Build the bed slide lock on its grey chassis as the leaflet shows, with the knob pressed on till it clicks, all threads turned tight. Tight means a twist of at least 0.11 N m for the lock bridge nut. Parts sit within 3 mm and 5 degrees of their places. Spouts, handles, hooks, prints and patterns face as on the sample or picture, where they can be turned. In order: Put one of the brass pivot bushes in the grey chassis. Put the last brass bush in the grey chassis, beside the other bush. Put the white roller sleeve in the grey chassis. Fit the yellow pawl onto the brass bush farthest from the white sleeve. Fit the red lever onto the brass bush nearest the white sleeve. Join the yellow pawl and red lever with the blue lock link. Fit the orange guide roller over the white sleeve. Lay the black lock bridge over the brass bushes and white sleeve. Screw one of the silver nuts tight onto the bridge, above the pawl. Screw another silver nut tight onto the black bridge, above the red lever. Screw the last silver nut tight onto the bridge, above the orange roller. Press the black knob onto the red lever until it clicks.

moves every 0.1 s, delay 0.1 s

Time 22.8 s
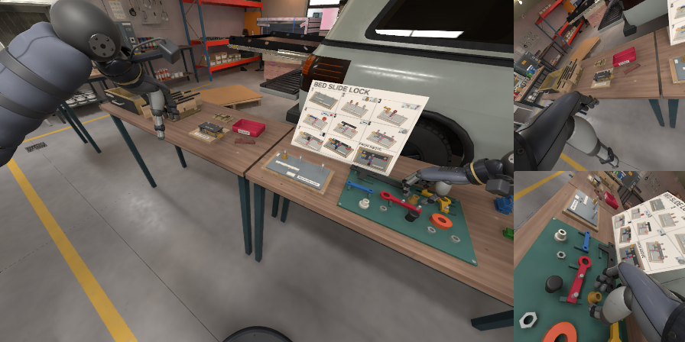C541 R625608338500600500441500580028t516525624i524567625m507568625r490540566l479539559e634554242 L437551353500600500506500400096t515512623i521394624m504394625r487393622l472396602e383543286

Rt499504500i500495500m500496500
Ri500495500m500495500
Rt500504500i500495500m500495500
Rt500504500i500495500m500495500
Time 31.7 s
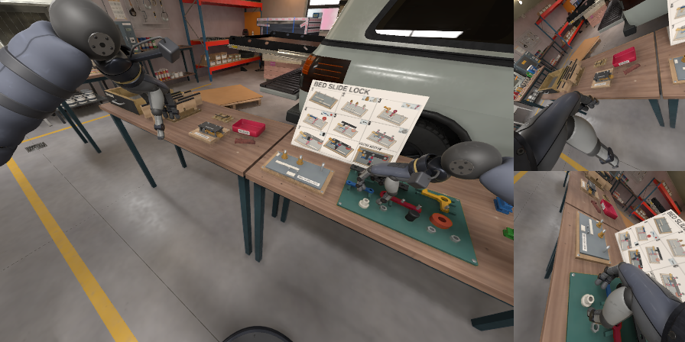C541 R583600333500600500456500590044t515517624i524576625m506576625r490541566l478539560e634554243 L437551353500600500506500400096t515512623i521394624m504394625r487393622l472396602e383543286

hold
hold
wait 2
R500504501t500505500i500496500m500496500
R500508501
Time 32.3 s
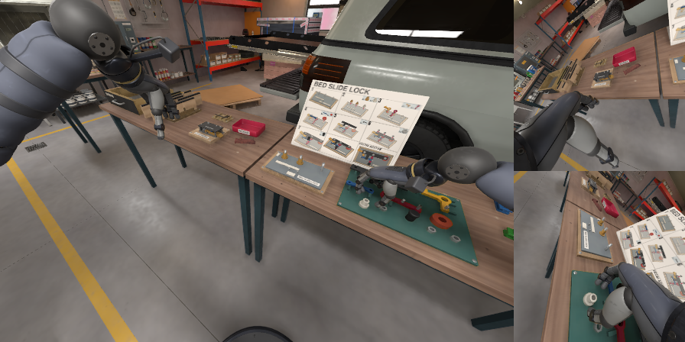C541 R582601333500600500456500590044t515517624i524576625m506576625r490541566l478539560e634554243 L437551353500600500506500400096t515512623i521394624m504394625r487393622l472396602e383543286

R500510501i500496500m500496500
R500510500t500504500i500496500m500496500
R500508500t500503500m500496500
R500506500t500503500i500496500m500496500
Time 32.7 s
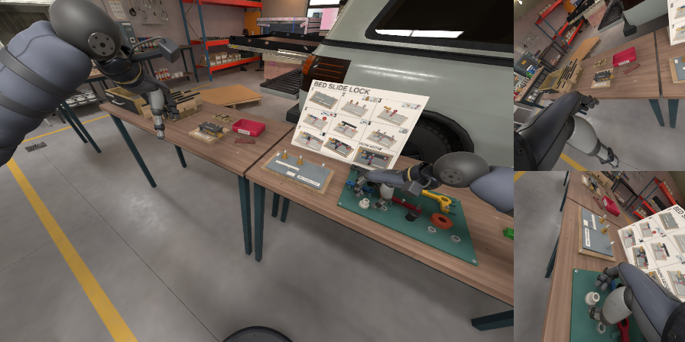C541 R582605334500600500456500590035t515522624i524572625m506572625r490541566l478539560e634555243 L437551353500600500506500400096t515512623i521394624m504394625r487393622l472396602e383543286

Rt500503500i500496500m500496500
Rt500504500m500496500
Rt500504500i500496500m500496500
Rt500504500i500496500m500496500
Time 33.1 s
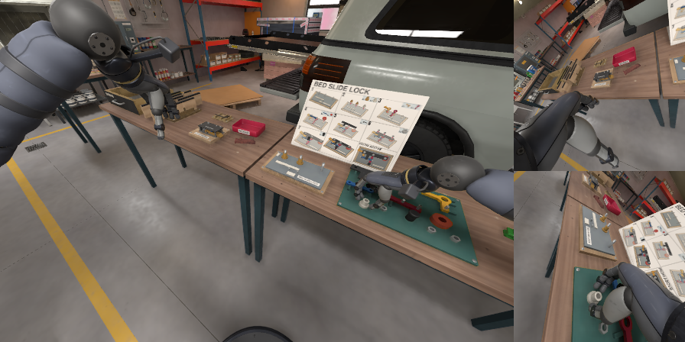C541 R583607334500600500456500590025t515526624i524566625m506566625r490541566l478539560e634555243 L437551353500600500506500400096t515512623i521394624m504394625r487393622l472396602e383543286

Rt500504500m500496500
Rt500504500i500496500m500496500
Rt500504500i500496500m500496500
Rt500504500m500496500
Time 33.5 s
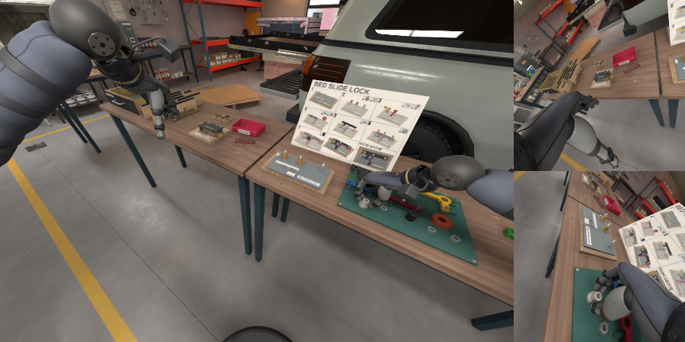C541 R582607334500600500456500590016t515531624i524562625m506561625r490541566l478539560e634555243 L437551353500600500506500400096t515512623i521394624m504394625r487393622l472396602e383543286

Rt500504500i500496500m500496500
Rt500499500i500496500m500501500
R500498500i500496500m500501500
R500495500t500505499i499500500m500498499l501500499
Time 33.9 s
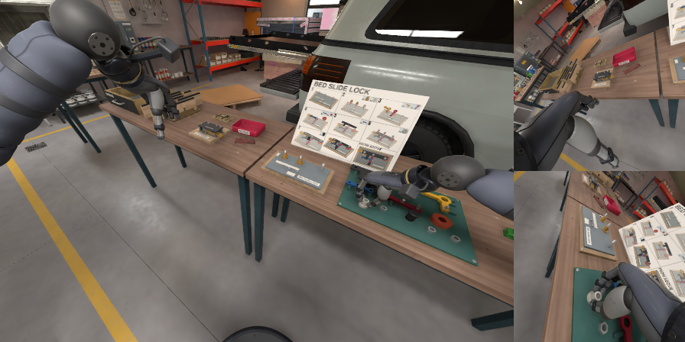C541 R582607334500600500456500590012t515532625i524559625m506559626r490541566l478539560e634555243 L437551353500600500506500400096t515512623i521394624m504394625r487393622l472396602e383543286

R500487500t500510498i499498499m500495499r500500498l501501498
R500479500r500500497l501500497
R497471505500499500500i500496498m500495498
R492467512499498500500t500508497m500494497r500500497l501500497
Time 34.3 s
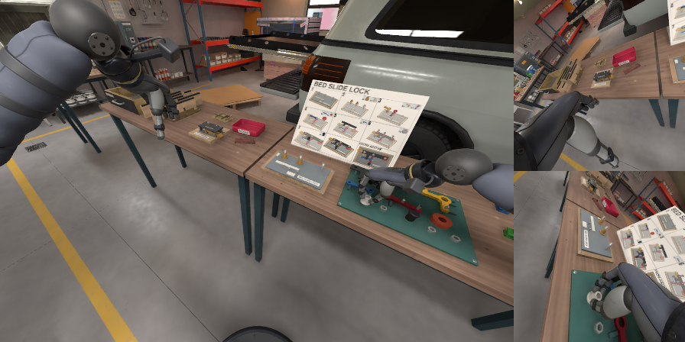C541 R582600334500600500456500590010t516534624i523558625m506560626r490541564l479539558e633555244 L437551353500600500506500400096t515512623i521394624m504394625r487393622l472396602e383543286

R484473527499498500500r500500497
R476484540500497500500i499498499l501501498e486518553
R472492547500497500500t500509498r500500497l500500498e479518558
R471493549500497500500e474516557
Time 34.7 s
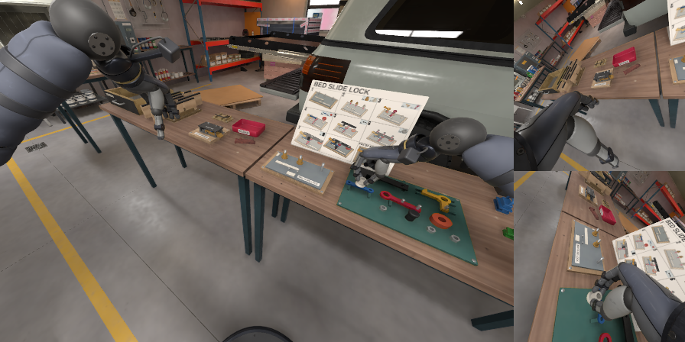C541 R576591344500600500453500588010t516533624i524557624m506559625r490541561l479539555e630561259 L437551353500600500506500400096t515512623i521394624m504394625r487393622l472396602e383543286

R470495548500497500500r500501497l500500498e471510553
R472496546501497500500t500510497i499496499m499494498r500501497l500501498e469506548
R476501538t500512496m499493497
R482507529501499500500r500501498
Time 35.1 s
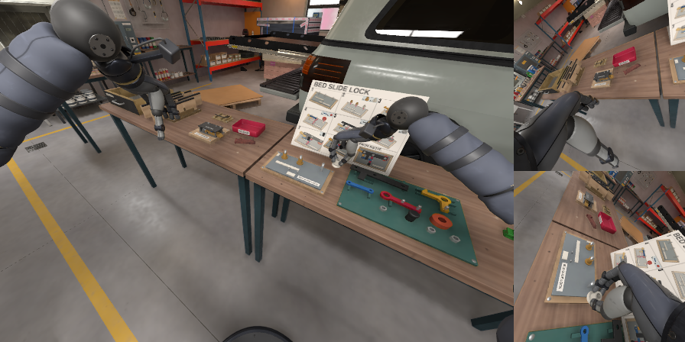C541 R562588367499600499448500586009t516534624i523557625m506559625r490541558l479540552e615566285 L437551353500600500506500400096t515512623i521394624m504394625r487393622l472396602e383543286

R491511516l500501499
R498512505t499507498i500497499m500494498r500501499
R501508500r500501499l500501499
hold
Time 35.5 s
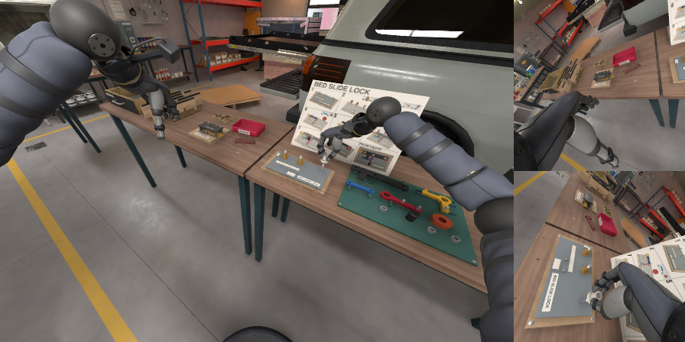C541 R559593373499600500448500585009t516534624i523558625m506559626r490542556l478541551e612568288 L437551353500600500506500400096t515512623i521394624m504394625r487393622l472396602e383543286

R500501500
hold
hold
hold
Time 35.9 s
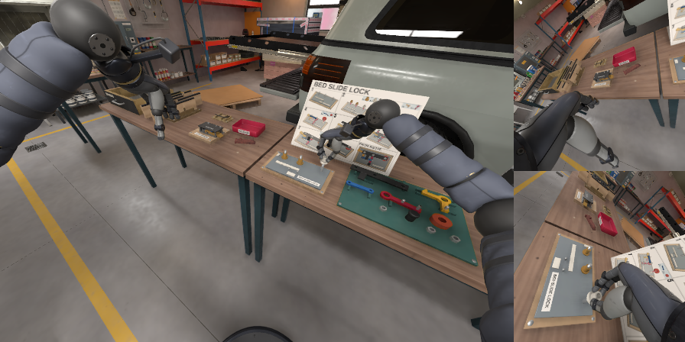C541 R559593373499600500448500585009t516534624i524558625m506559626r490543556l478541551e612568288 L437551353500600500506500400096t515512623i521394624m504394625r487393622l472396602e383543286

R499501498503500497500
R498502497506500494500
R498503498505500495500
R499503499
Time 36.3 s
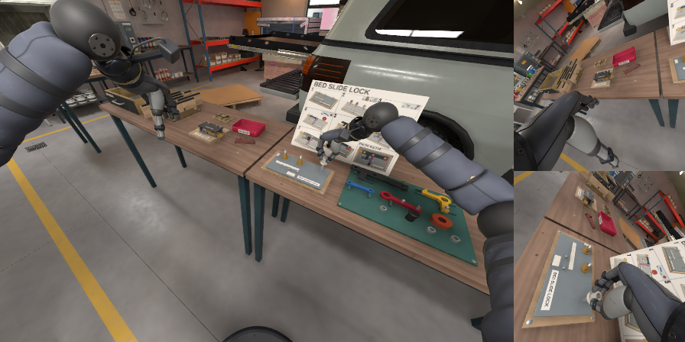C541 R559594373505600506448498585009t516534624i524558625m506559626r490543556l478541551e613569287 L437551353500600500506500400096t515512623i521394624m504394625r487393622l472396602e383543286

R500504500
R500505500
hold
R500501500
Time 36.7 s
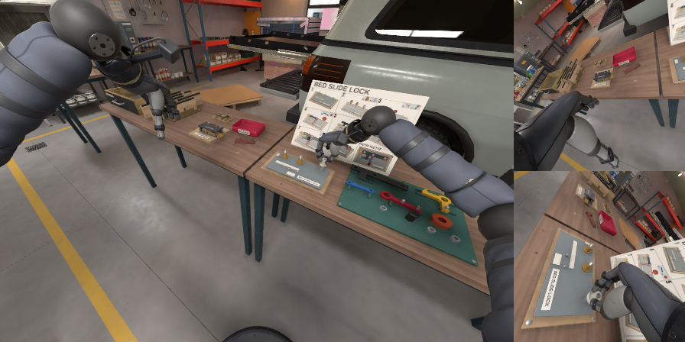C541 R559596373505600506448498585009t516534624i524558625m506559626r490543556l478541551e613569287 L437551353500600500506500400096t515512623i521394624m504394625r487393622l472396602e383543286

hold
Rt498507498m500494497
hold
R500504500
R500509500
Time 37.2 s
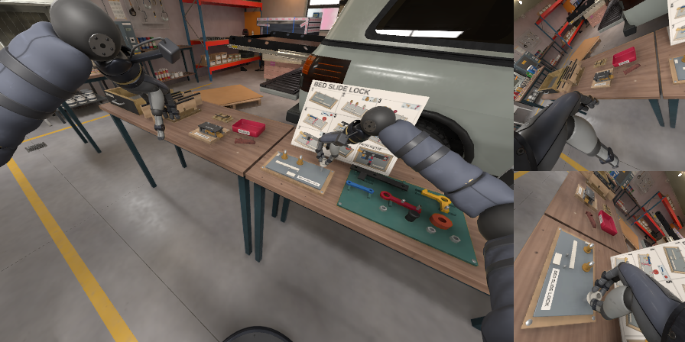C541 R559596373505600506448498585009t515534624i524557625m506559625r490543556l478541551e613570287 L437551353500600500506500400096t515512623i521394624m504394625r487393622l472396602e383543286

R500512499
R500512499
R500511500
R500510500
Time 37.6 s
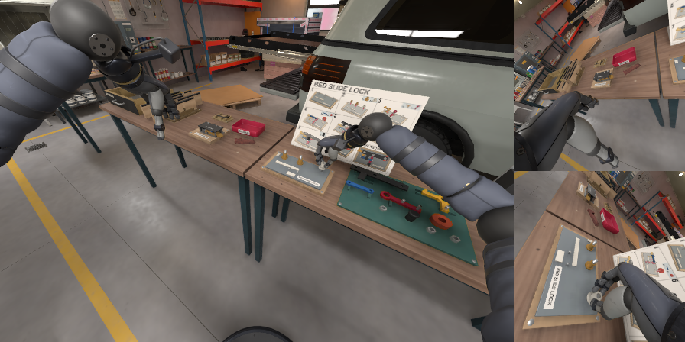C541 R558601373505600506448498585009t515534624i524557625m506559625r490543556l478541551e613571286 L437551353500600500506500400096t515512623i521394624m504394625r487393622l472396602e383543286

R500508500
R500505500
hold
R500501500
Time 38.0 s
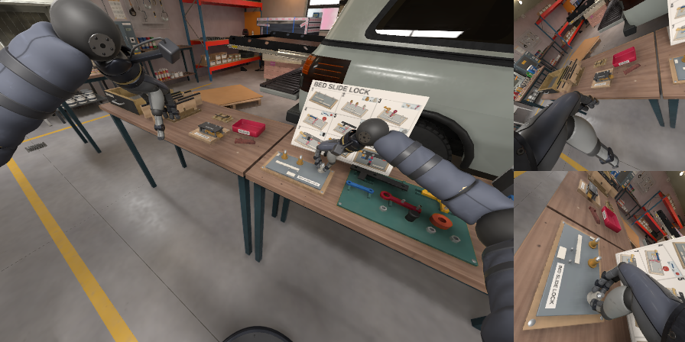C541 R559604373505600506448498585009t515533624i524557625m506559625r490543556l478541551e613572286 L437551353500600500506500400096t515512623i521394624m504394625r487393622l472396602e383543286

hold
hold
R500500500t499506498i500499500m500496498
R500498500t500502499m500498499
R500491500t500499500i500501500m500501500
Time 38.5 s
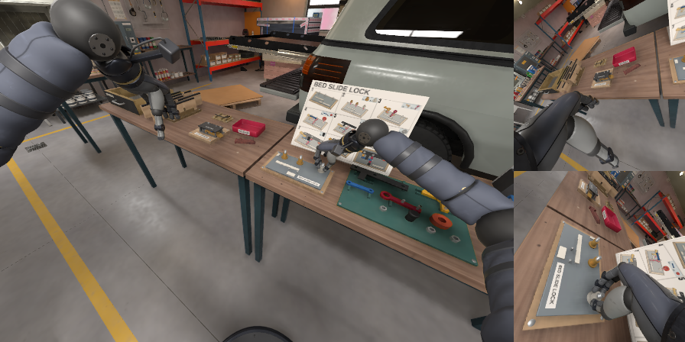C541 R559604373505600506448498585009t515533624i524557625m506559625r490543556l478541551e613572286 L437551353500600500506500400096t515512623i521394624m504394625r487393622l472396602e383543286

R500483500t500498500i500502500m500502500
R502477499t500497500i500504500m500503500
R506475497500499500500t500496500i500505500m500504500
R518477491500498501500t500489500i500513500m500512500r500500503l500499504
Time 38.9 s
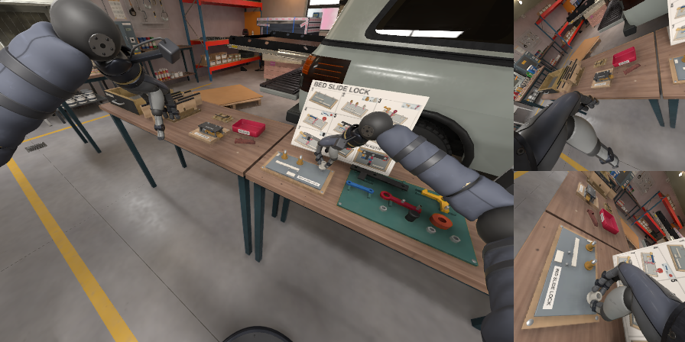C541 R559597373505600506448498585015t515531624i524560625m506562625r490543556l478541551e614569286 L437551353500600500506500400096t515512623i521394624m504394625r487393622l472396602e383543286

R531482485499497501500t500489500i500513501m500513500r500499504l500499503
R542491480498495501500i500511501r500498507l501498506
R547499478497494501500m501504500r500499504l500500503e522491469
R548502477497494501500i500502500r499500504l500500503
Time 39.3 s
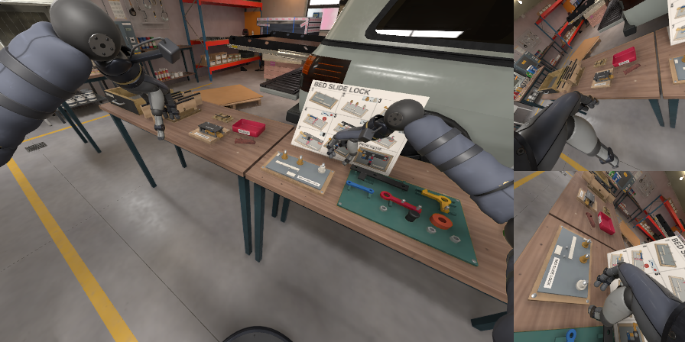C541 R573590366504600505443498582039t515520624i524574626m506574625r490541561l478540555e622566276 L437551353500600500506500400096t515512623i521394624m504394625r487393622l472396602e383543286

R548502477497494500500r500500502l500500502
R548502477497493500500r500500502
R548503477497493501500r500500502
R548502477497492501500r500500502l501500501
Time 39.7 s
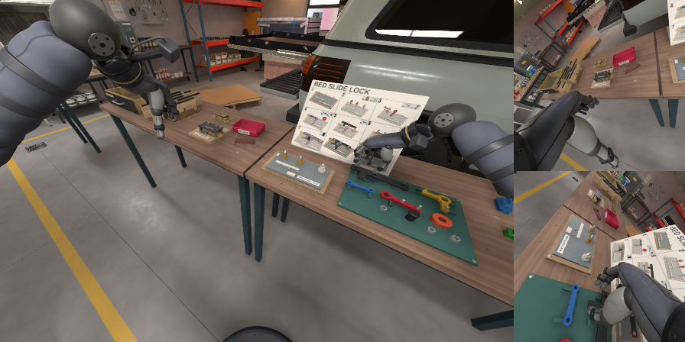C541 R594591356503600501435501576041t515519624i524575626m507575625r490541564l478540558e628563263 L437551353500600500506500400096t515512623i521394624m504394625r487393622l472396602e383543286

R548502477497492501500
R547502477497493501500r500499501
R547503477497493501500l500499501
R548503477497493500500
